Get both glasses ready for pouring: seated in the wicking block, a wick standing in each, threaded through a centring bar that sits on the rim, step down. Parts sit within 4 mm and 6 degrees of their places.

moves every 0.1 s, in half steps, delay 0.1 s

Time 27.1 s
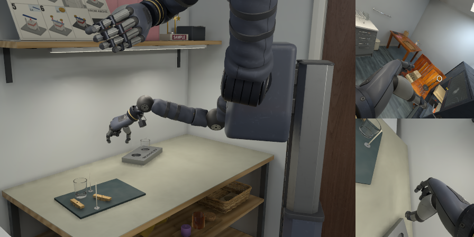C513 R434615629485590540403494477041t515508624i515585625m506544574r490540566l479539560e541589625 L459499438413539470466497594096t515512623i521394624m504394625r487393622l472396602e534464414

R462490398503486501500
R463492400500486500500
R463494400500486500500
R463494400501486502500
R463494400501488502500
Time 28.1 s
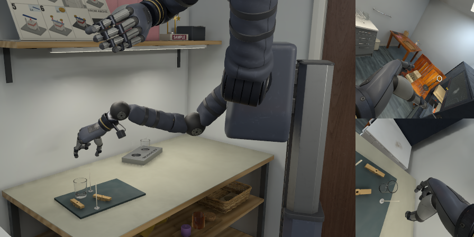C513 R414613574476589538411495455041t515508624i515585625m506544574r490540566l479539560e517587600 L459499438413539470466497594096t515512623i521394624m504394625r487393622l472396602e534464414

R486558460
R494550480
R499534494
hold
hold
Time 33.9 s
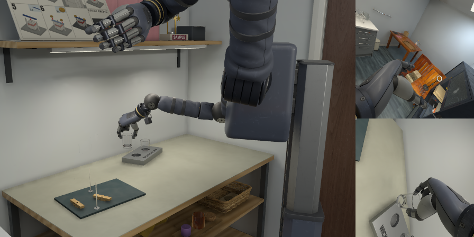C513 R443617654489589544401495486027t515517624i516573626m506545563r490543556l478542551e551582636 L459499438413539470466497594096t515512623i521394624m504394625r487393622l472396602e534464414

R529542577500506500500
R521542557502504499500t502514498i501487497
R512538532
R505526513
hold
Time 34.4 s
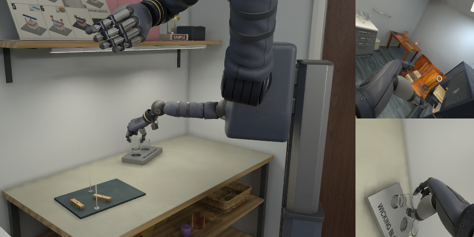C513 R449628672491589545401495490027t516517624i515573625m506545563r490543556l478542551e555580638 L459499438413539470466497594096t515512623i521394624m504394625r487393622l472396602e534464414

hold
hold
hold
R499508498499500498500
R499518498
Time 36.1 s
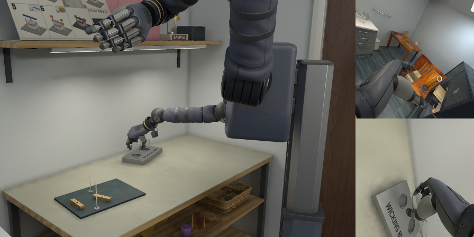C513 R450636672493589545401497490028t516516624i515574626m506545563r490543556l478542551e553582636 L459499438413539470466497594096t515512623i521394624m504394625r487393622l472396602e534464414

Rt500497500i500503500
Rt500496500i500504500
Rt500494500i500508500m500499505r500498504l501498503
Rt499497500m500498507l501497504
Rm500498508r500498507l500499503
Rm500500506r500500504l501498503
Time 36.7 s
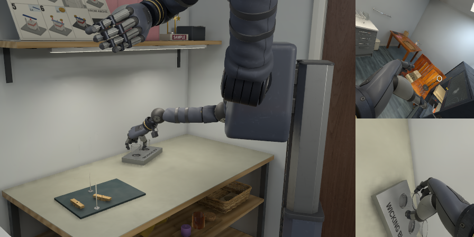C513 R450636672493589545401497490038t516510624i515583625m506543568r490541559l478540554e553582636 L459499438413539470466497594096t515512623i521394624m504394625r487393622l472396602e534464414

R500496500m500501504r500500502l501498503
R500482500m500501503r500500502
R499464498r500500502l500500502
R496444488498498501500r500500502
R492432475498494501500r500500502
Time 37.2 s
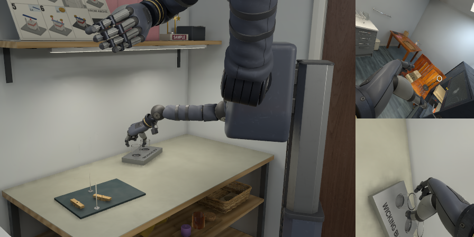C513 R449631672493589545401497490039t515510624i515583625m506543574r490541564l479538558e554581637 L459499438413539470466497594096t515512623i521394624m504394625r487393622l472396602e534464414

R483438450498490501500l500500501
R474454424498486501500
R470470408498482501500r500499501l501501501
R468482404499480503500
R468488404497480504500
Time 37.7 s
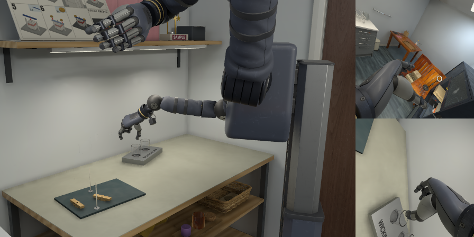C513 R443618654486590542403495478039t515510624i515583625m506543574r490540566l479539559e553580638 L459499438413539470466497594096t515512623i521394624m504394625r487393622l472396602e534464414

R468490404496478502500
R468490404496478502500
R468492404497478504500
R468494404497476504500
R466494405495476503500
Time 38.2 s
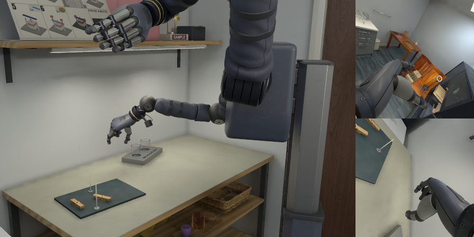C513 R434616627475590536409492459039t515510624i515583625m506543574r490540566l479539559e546583632 L459499438413539470466497594096t515512623i521394624m504394625r487393622l472396602e534464414

R466494405495476503500
R469494406497478504500
R469496406497478504500
R468496404497480504500
R468500404496482502500
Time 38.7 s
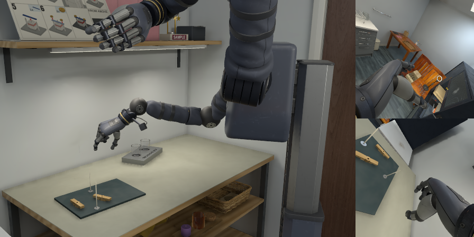C513 R425614601466590527421488440039t515510624i515583625m506543574r490540566l479539559e536585625 L459499438413539470466497594096t515512623i521394624m504394625r487393622l472396602e534464414

R467502407498482501500
R471510414499486503500
R475518427499490503500
R484526452498494501500
R492526475
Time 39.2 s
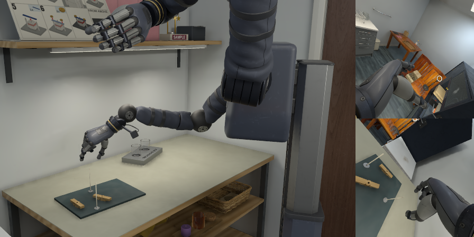C513 R417617578462590521429486431039t515510624i515583625m506543574r490540566l479539559e525587614 L459499438413539470466497594096t515512623i521394624m504394625r487393622l472396602e534464414

R498518492
hold
hold
hold
R502508499500498500500t500504500i500496500
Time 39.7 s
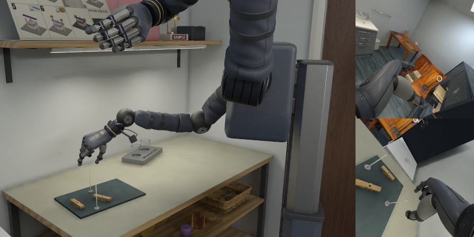C513 R416620576462590521429486431039t515510624i515583625m506543574r490540566l479539559e524588611 L459499438413539470466497594096t515512623i521394624m504394625r487393622l472396602e534464414

R504516498t500512500i500488500
R504526500i500488500
R503530501t500510500i500488500
R502528499t500510500i500489500
R502518499t500509500i500494500
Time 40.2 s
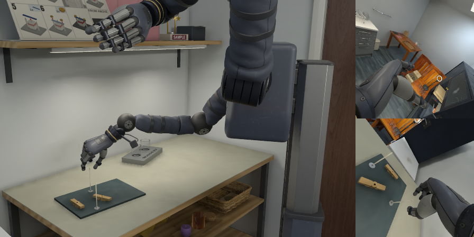C513 R417626576462590521430486430019t515522625i515570626m506543574r490540566l479539559e526589610 L459499438413539470466497594096t515512623i521394624m504394625r487393622l472396602e534464414

R500508500t500504500i500495500
hold
R500500500t500504499i501493499m500500499r500500499
Rt500502500i500499500m499500500r500501500
Rt500503500i501496500r500501500
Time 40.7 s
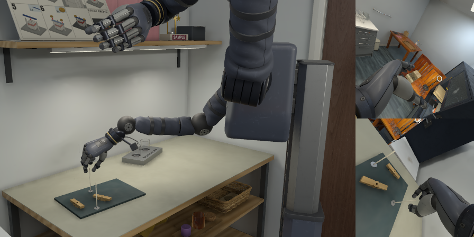C513 R417628576461590521430486430007t515530624i516561625m506543574r490540566l479539559e526590610 L459499438413539470466497594096t515512623i521394624m504394625r487393622l472396602e534464414

Rt500504500i500496500m500500501
Rt500505500i500495500
Rt500505500i500495500
Rt500504500i501495500r500499500
Rt500505500i501494500
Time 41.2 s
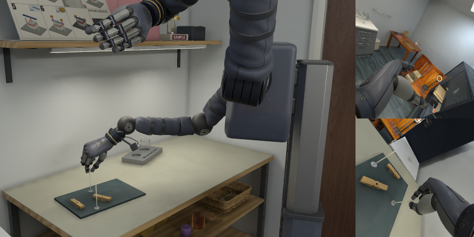C513 R417628576461590521430486430000t515535624i516556626m506543574r490541566l479539559e526590610 L459499438413539470466497594096t515512623i521394624m504394625r487393622l472396602e534464414

Rt500505500
Rt500501500i500498500
Rt500502499i500496499m500500499r500500499l500500499
Rm500500497r500501498l500500498
Rt501505499i501495499r500500497
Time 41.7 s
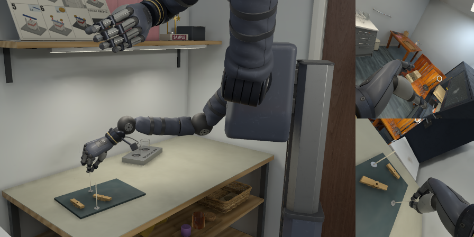C513 R417627576461590521430486430000t515537625i516552626m506543574r490540566l479539559e526590610 L459499438413539470466497594096t515512623i521394624m504394625r487393622l472396602e534464414

Rm500500497r500501498l500500498
Rr500500498
R500496500
R500482500
R499464503
R505442513500504500500
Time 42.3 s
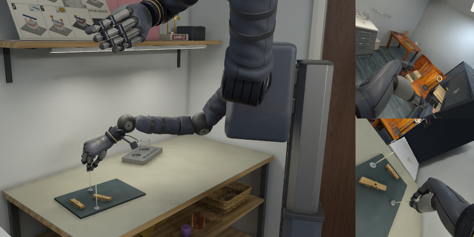C513 R417625576461590521430486430000t515538625i517552626m506543570r490540563l479540557e526589610 L459499438413539470466497594096t515512623i521394624m504394625r487393622l472396602e534464414

R510428528500508500500
R519432553500512500500
R526446576500514500500
R531464590500516500500
R532478596500518500500
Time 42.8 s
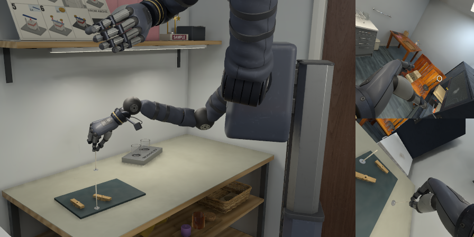C513 R422609589463590524424486437000t515538625i517552626m506543570r490540563l479540557e528586618 L459499438413539470466497594096t515512623i521394624m504394625r487393622l472396602e534464414

R532486596502520499500
R532490596501520497500
R533492598499522498500
R533492598500522500500
R533492598502522499500
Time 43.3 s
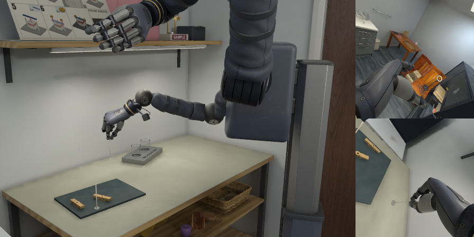C513 R431605616469590531413486453000t515538625i517552626m506543570r490540563l479540557e540583630 L459499438413539470466497594096t515512623i521394624m504394625r487393622l472396602e534464414

R533492598502524499500
R533492598500524500500e536492522
R532494596500524500500
R533494598502522499500
R531494599502522499500
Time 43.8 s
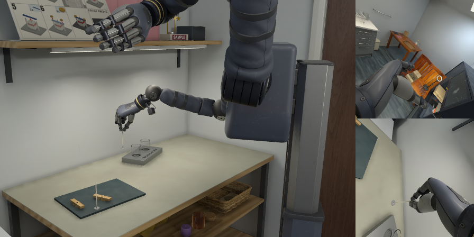C513 R440603643477590537405487473000t515538625i517552626m506543570r490540563l479540557e550580637 L459499438413539470466497594096t515512623i521394624m504394625r487393622l472396602e534464414

R531494599500522500500
R533496598500522500500
R533498598502520499500
R533498598502518499500
R533498598502516499500
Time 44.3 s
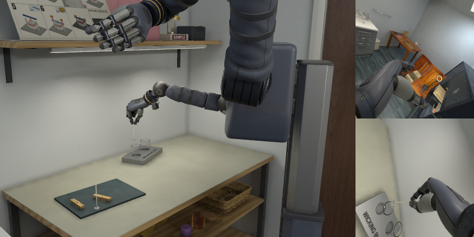C513 R449602670485590541401487492000t515538625i517552626m506543570r490540563l479540557e557575643 L459499438413539470466497594096t515512623i521394624m504394625r487393622l472396602e534464414

R532502596500516500500
R528510589500514500500
R526518576500510500500
R518522552
R509524527503502501500
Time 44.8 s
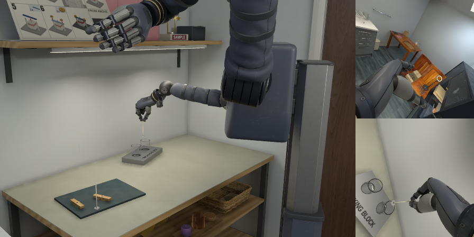C513 R457605694490590542401487504000t515538625i517552626m506543570r490540563l479540557e559570646 L459499438413539470466497594096t515512623i521394624m504394625r487393622l472396602e534464414

R503516510
R501506502
hold
hold
R504512498
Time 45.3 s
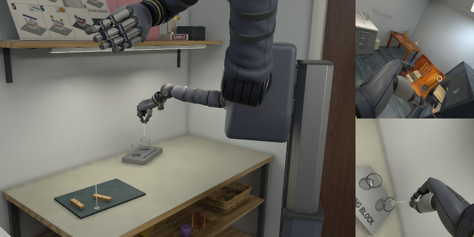C513 R458608696490589544401487504000t515538625i517552626m506543570r490540563l479540557e560571646 L459499438413539470466497594096t515512623i521394624m504394625r487393622l472396602e534464414

R505524497
R505536497497500499500
R504542498
R502548499
R502546499
